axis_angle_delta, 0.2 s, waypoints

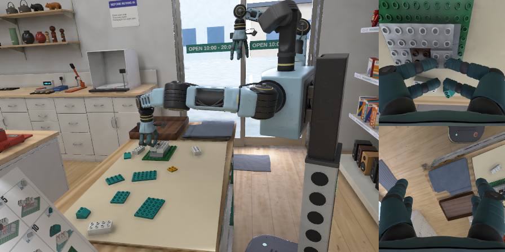R 360 -310 426, 0 0 -100, 0 100 0, 112, tips 19 -66 131, 19 66 131, -19 66 131, -19 -66 131. L 598 205 57, 1 -1 -100, -36 93 -1, 12, tips 19 13 109, 19 -15 109, -19 -10 107, -19 10 107. Base. Camera -171 1039 518, 52 -80 -31, -85 -53 -6

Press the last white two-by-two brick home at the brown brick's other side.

right position: 0.0 0.0 0.0
left position: 0.0 0.0 -0.4; rotation: 0.53 0.85 -0.02 0.3; gripper: 0.0; thumb: 0.0 -0.3 -0.2; index: 0.0 0.6 -0.4; middle: 0.0 0.0 0.0; ring: 0.0 0.0 0.0
